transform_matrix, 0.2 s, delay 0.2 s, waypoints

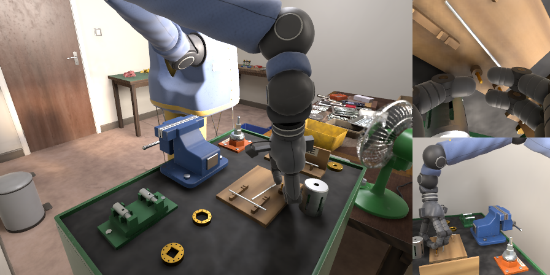R 761 -528 27, -3 34 -94, -62 73 29, 12, tips 0 -18 159, 15 16 161, -15 16 161. Base. Camera 919 -1001 369, -60 68 -42, 75 67 1
matrix: -0.786 -0.618 -0.026 0.761 -0.588 0.732 0.344 -0.528 -0.193 0.286 -0.939 0.027; gripper: 0.012; thumb: 0.000 -0.018 0.159; index: 0.015 0.016 0.161; middle: -0.015 0.016 0.161
base: 0.000 0.000 0.000

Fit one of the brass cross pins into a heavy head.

matrix: -0.785 -0.619 -0.025 0.762 -0.588 0.732 0.344 -0.528 -0.194 0.284 -0.939 0.028; gripper: 0.000; thumb: 0.000 -0.011 0.159; index: 0.015 0.007 0.160; middle: -0.015 0.007 0.160
base: 0.000 0.000 -0.001
